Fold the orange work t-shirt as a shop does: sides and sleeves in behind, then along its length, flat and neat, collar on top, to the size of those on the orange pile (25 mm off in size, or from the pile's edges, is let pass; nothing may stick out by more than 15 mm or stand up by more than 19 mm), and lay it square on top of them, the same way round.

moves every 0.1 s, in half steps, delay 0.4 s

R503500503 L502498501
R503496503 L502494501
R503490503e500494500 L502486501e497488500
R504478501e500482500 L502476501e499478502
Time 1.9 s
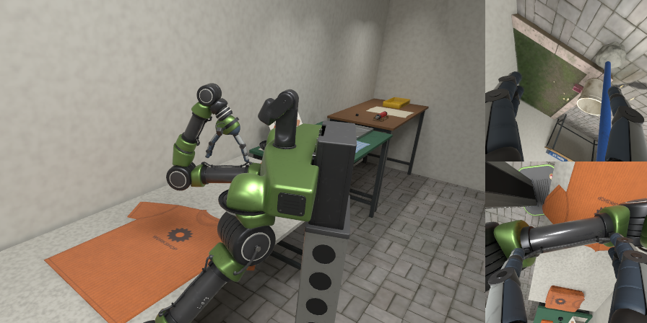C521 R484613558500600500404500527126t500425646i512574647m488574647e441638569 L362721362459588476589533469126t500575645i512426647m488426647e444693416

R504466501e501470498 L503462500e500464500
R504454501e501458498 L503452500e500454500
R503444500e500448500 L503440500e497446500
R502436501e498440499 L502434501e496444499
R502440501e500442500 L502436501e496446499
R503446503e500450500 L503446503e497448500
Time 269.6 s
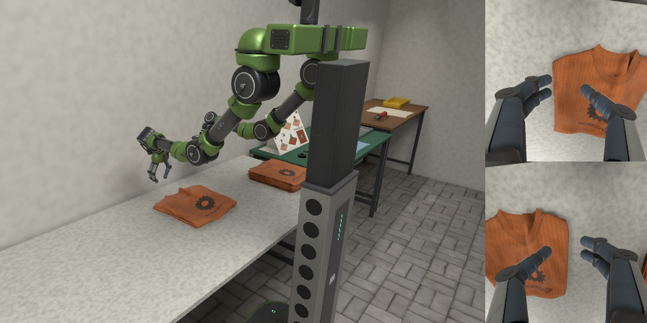C521 R444674698494600505562500578043t500469645i512530647m488530647e528614656 L400675641494600504562501578043t500531646i512470647m488470646e461613570

R502560501e496550505 L503560500e496550505
R503554500e497550503 L503554500e497550503
R504544498e497550503 L504546498e497550503
R503532497e497546503 L503532497e497544503
hold
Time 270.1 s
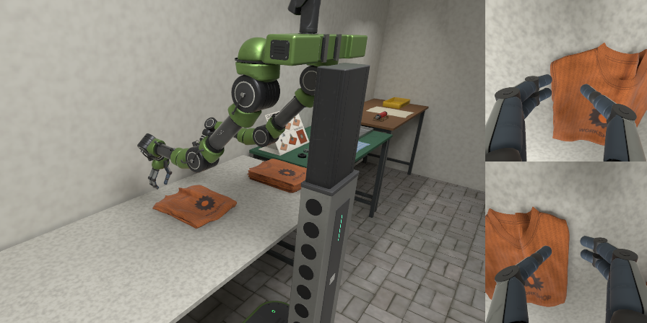C521 R445685698494600505562500578043t500469645i512530647m488530647e527624656 L400685641494600504562501578043t500531646i512470647m488470646e460623570

hold
hold
hold
R498504496500504500500 L502504501500496500500t500499500i500501500m500501500
R493508496498506499500 L500508503498494499500
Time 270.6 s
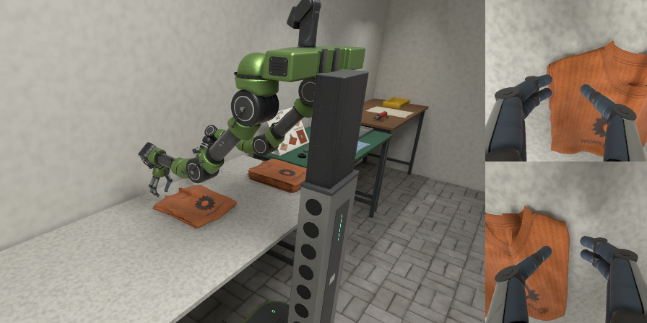C521 R445693698494600505562500578043t500469645i512530647m488530647e528632656 L401693641494600504562501578043t500531646i512470647m488470646e461632570

R487512494498510499500t500504499i500497499m500497499 L498512506500490497500
R481516494497512497500t500502500i500499500m500499500 L496516507500488497500
R480520493497516497500t500504500i500497500m500497500 L495520509500484497500
R477522493497518497500t500499501i500501501m500501501 L495522509498482496500
R475522492497520497500t500499500i500500501m500500501 L495524509498480496500
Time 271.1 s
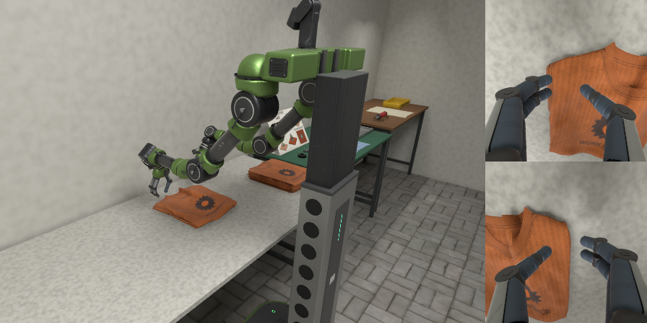C521 R444694698495600505564500577043t500469645i512530646m488529647e527632656 L400694641494600504560501580042t500530646i512471647m488471646e460632570

R474524491497520497500t500501500i500499500m500499500 L494524510498480496500
R474522491497518497500t500501500i500499500m500499500 L495524512498480496500
R474524491497518497500m500499499 L495522512498482496500
R475520492498518499500i500499500m500499500 L495522509497482497500
R480520493498516499500 L496520507498484499500
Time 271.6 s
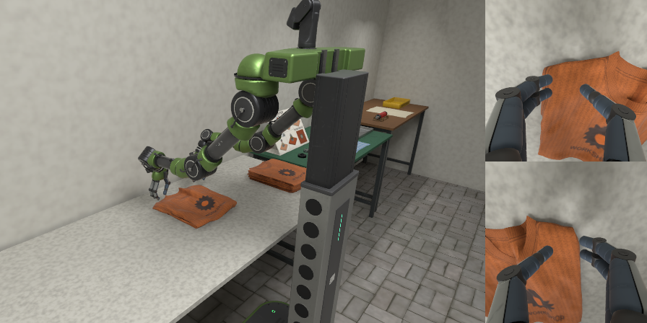C521 R439699696497600502573500569040t500471645i512528647m488528647e523629657 L399699643497600502550500586042t500530646i512471647m488471646e459629572

R481516494498514499500 L498518506498486499500
R487512494498512499500 L499512504500490497500
L500506503500494500500
R498502496 L501502498500496500500
hold
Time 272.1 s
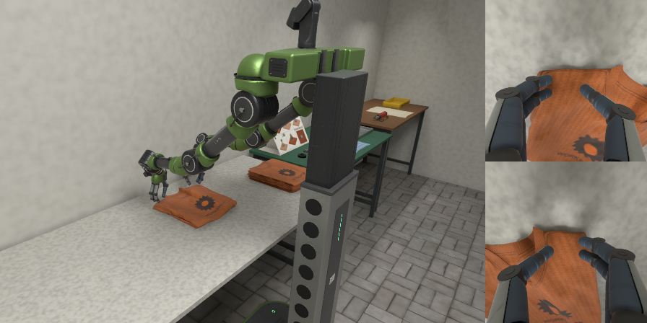C521 R433704695500600501581500559038t500472645i512527647m488527647e518624658 L398704646499600500539500592042t500530646i512471647m488471646e456625575

hold
hold
hold
hold
R505496497
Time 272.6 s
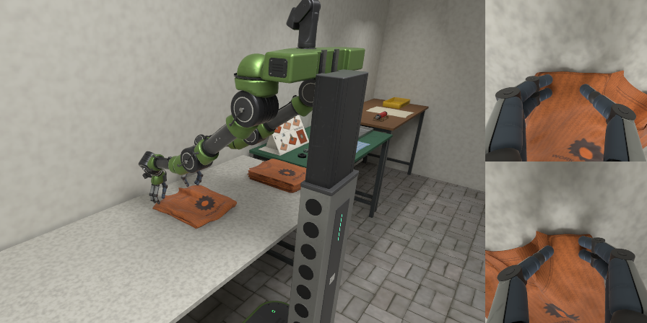C521 R431705695500600500583500555037t500472645i512527647m488527647e514620659 L397706646500600500535500594042t500530646i512471647m488471646e454623576

R507494498
hold
hold
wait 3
R503498497 L504498498
R503502497 L504502498
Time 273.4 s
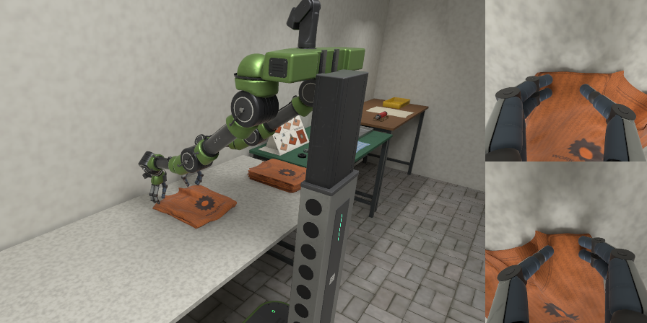C521 R432705695500600500583500555037t500472645i512527647m488527647e515621659 L397706646500600500535500594042t500530646i512471647m488471646e454623576

R503504497 L504506498
R503504497 L501506498
R505506497 L503506497
R505506497 L503506497
R505506497 L505508497
R504504498 L504508498
R503504497 L504506498
R503502497 L503506497
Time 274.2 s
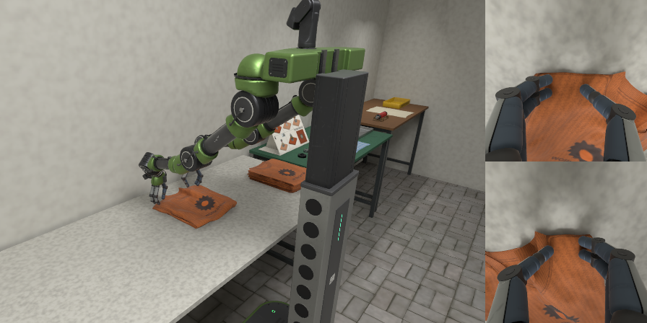C521 R431706695500600500583500555037t500472645i512527647m488527647e514619659 L397707646500600500535500594042t500530646i512471647m488471646e454622577

R503504497 L503506497
R505504497 L503506497
R505502497 L505506497m500501500
R505502497 L505506497
R505502497 L505504497
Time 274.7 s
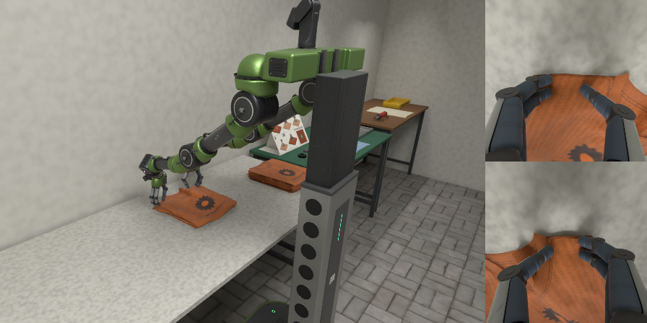C521 R431708695500600500583500555037t500472645i512527647m488527647e513617660 L397709646500600500535500594042t500530646i512471647m488471646e453620578

R507502495 L504506495
R507502495 L504506495t500499500
hold
Lm500500501
Rm500501500
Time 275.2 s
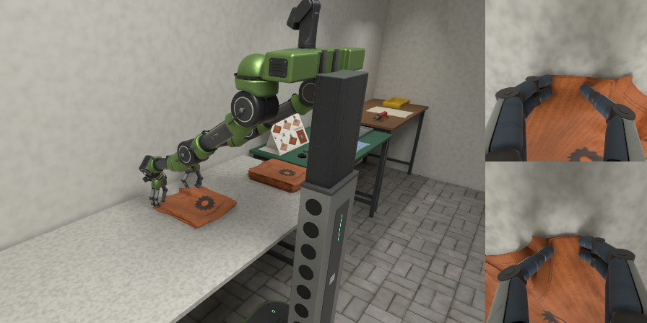C521 R431710695500600500583500555037t500472645i512527647m488527647e510613662 L397711647500600500535500594041t500530646i512471647m488472646e451617580

R504498498
hold
Rm500502500
hold
Lm500500502
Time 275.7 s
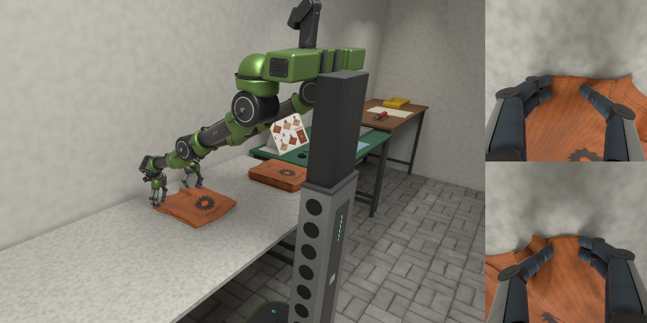C521 R432710694500600500583500555037t500472645i512527647m488526646e509612662 L397711647500600500535500594040t500529646i512471647m488472646e449613581

R505500497m500502501 Lt500501500
Rt500502500i500498500m500499501 Lt500498500i500503500m500502501
Rt500507498i500494498m500496499 L507502495t500493498i500505499m500504499
R505500497t500514496i500489497m500490498 Lt500487497i500510498m500509498
R505500497t500516495i500487497m500488497 Lt500485495i500511497m500511497
Rt500510497i500492498m500492498 L507502495t500492498i500507498m500508499
Rt500502500i500497500m500497500 Lt500498500i500503500m500504500
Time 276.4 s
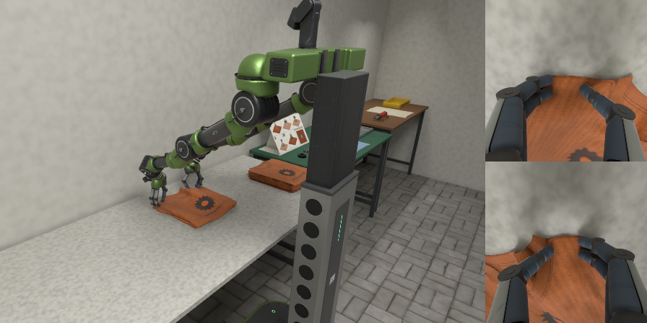C521 R432710695500600500583500555035t500473645i512526647m488526646e509611663 L397711647500600499535501594039t500528645i512473647m488473647e448613582

Rt500498502i500500501m500500501 Lt500502502i500500501m500500501
Rt500496503i500502502m500501502 L507502495t500503502i500498501
Rt500496502m500502501 Li500498501m500498502
Rt500497502m500502501 L507504495t500502501
Lt500503501
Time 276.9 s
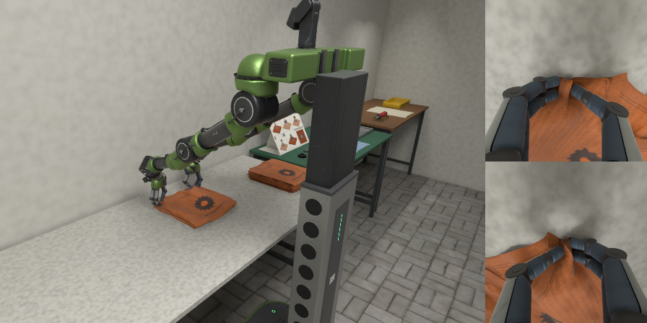C521 R432711695500600500583500555010t500487641i512514644m488516644e509612663 L397711647500600499535501594016t500516642i512483645m488482644e449615581

Ri500501501 Li500499501
Rt500499501 L508502494t500502501m500498502
Rm500501501 Lt500502501i500499501
hold
hold
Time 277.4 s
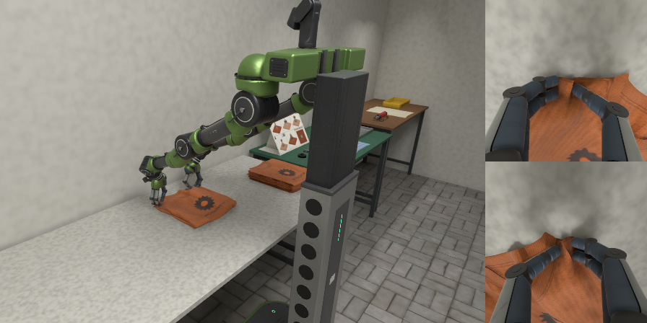C521 R432711695500600500583500555016t500483644i512516646m488517645e509612662 L397711647500600499535500594019t500518644i512481646m488482645e448612582

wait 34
Li500499500
Rt500498500i500501500m500502501 Lt500502501i500498500m500497501
Rt500495500i500504500m500504501 Lt500504501i500496500m500495501
Rt500494501i500506500m500506501 Lt500505501m500494502
Rt500494501m500506501 L507502492t500506501i500496501
Rt500495501m500506501 Lm500494502
Rt500496500m500505501 L507504492t500505501m500493502
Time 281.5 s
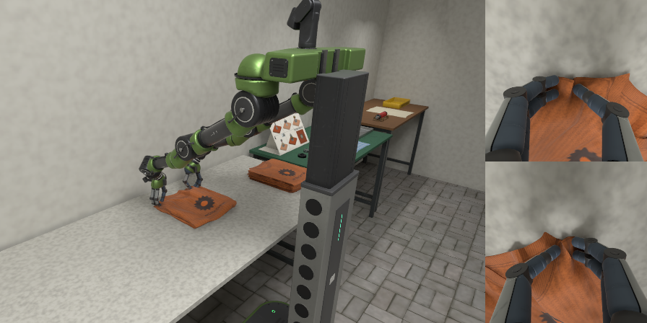C521 R432711695500600500583500555017t500483645i512517646m488517646e509612662 L397711647500600499535501594021t500520645i512480646m488482645e448613582

Rm500505501 Li500498500m500492502
hold
Li500498500m500492502
hold
Rt500502500i500498500m500499500
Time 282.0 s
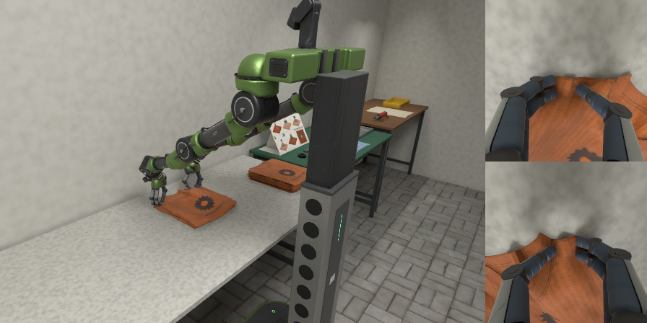C521 R432710695500600500583500555029t500476646i512523647m488521646e509612663 L397711647500600500535500594029t500524645i512477647m488479645e449614581

Rt500506499i500496499m500496499 Lm500493502
Rt500509497i500493498m500493498e493488505 Li500501500m500493503
Rt500507498m500494499
Rt500503500i500497500m500497500 Lm500493503
R504498495t500499501i500500501m500500501
Lt500501500
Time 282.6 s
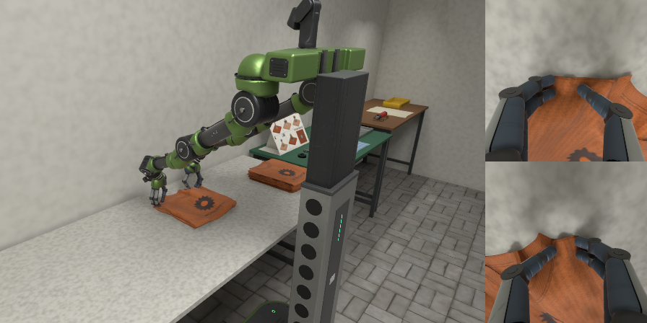C521 R432711695500600500583500555025t500478645i512520646m488521646e509612663 L397711647500600500535500594033t500526646i512475647m488477646e449613581

hold
Rt500505499i500495499m500495499 Lt500495500i500505500m500502501
Rt500517493i500486495m500486495 L507504492m500504501
R507500495t500527486i500478490m500478491 Lt500495500i500505500m500504500
Rt500525485i500479490m500479490 L508502494t500495500i500505500m500505500
R505498497t500519489i500483492m500482492 Lt500495500i500505500m500505500
Lt500495500i500505500
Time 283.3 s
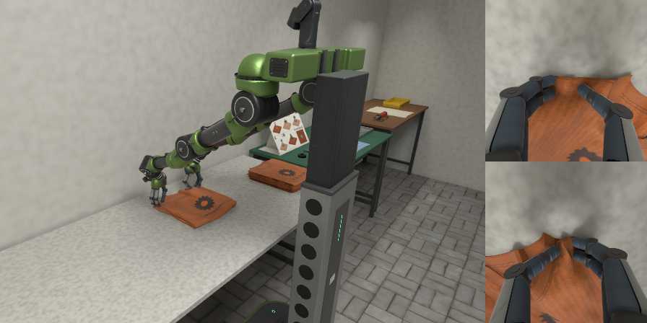C521 R432711695500600500583500555017t500483644i512516646m488517645e509610663 L397711647500600499535501594032t500526646i512477647m488477646e448613582

L508504494t500495500i500505500m500504501
Rt500519489i500483492m500482492 Lt500495500i500505500m500504501
Lt500495500i500505500
Rt500520489 Lt500495500i500506500m500504501
Rm500482491 Lt500494500i500506500m500504500
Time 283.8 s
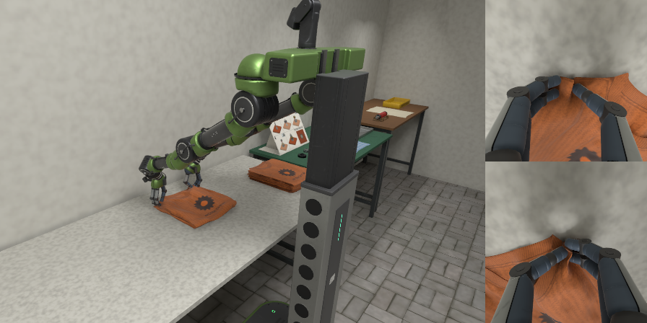C521 R432711694500600500583500555000t500494640i512507643m488508643e509611663 L397711647500600499535501594016t500517646i512485647m488483646e449615581

Ri500483491 Li500506499m500505500
Rt500521488i500482491m500481491 L507502495t500494499i500506499m500499500
Lt500499499i500506499
L508504494i500507499m500499500
Lt500494497i500505497m500503499
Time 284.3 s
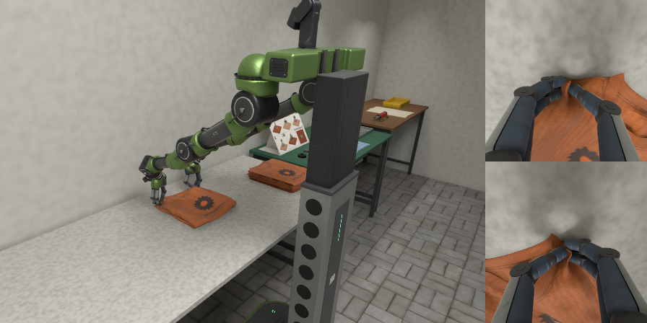C521 R432711694500600500583500555000t500494640i512506643m488508643e509611663 L396711647500600500535500594005t500511646i512491647m488488646e449614581

Rt500521487i500481490m500480490 Lt500481490i500514492m500513495
Lt500470482i500523487m500522490
Lt500467478i500527484m500524488
L507502495
L507504495t500470480
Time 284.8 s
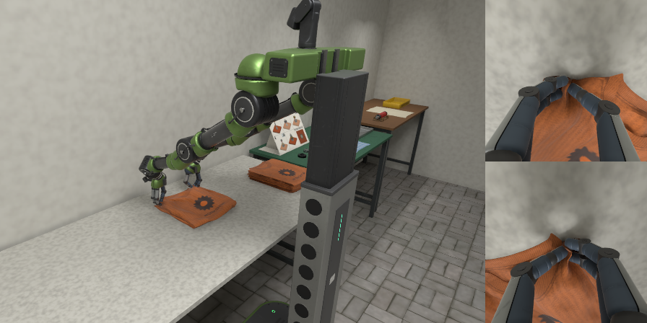C521 R432711694500600500583500555000t500494641i512507644m488508644e509611663 L397711647500600500535500594002t500510645i512494647m488488646e449615581

Li500526485
hold
L507502495
hold
hold
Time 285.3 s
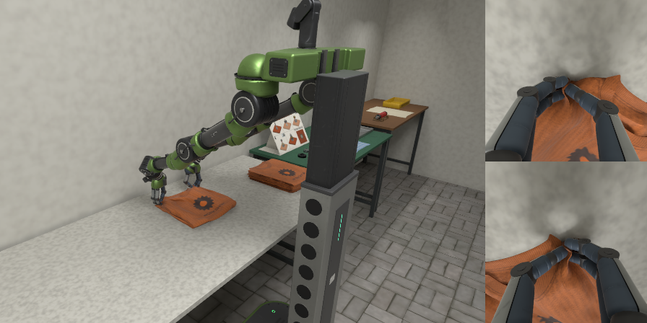C521 R432711694500600500583500555000t500494641i512506644m488508644e509611663 L397711647500600500535500594000t500506644i512494646m488492645e449615581

hold
R505498497
hold
hold
hold
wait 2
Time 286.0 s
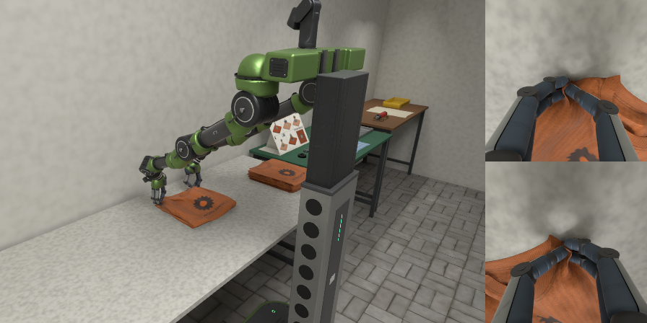C521 R432711694500600500583500555000t500494641i512506644m488508644e509611663 L397711647500600500535500594000t500506644i512494646m488492645e449613582

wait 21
R504492495499496504500 L509492492504504501500
R509482492499490507500 L512484489507510501500
R515474489499486510500 L515474486510514501500
R522462484500482513500 L516462485513518503500
R524456481500478516500 L519456484516522503500
R524454481503474518500 L520456483517526504500
R526458483504472520500 L519458484518530507500
R524462484506470521500 L520462483518532510500
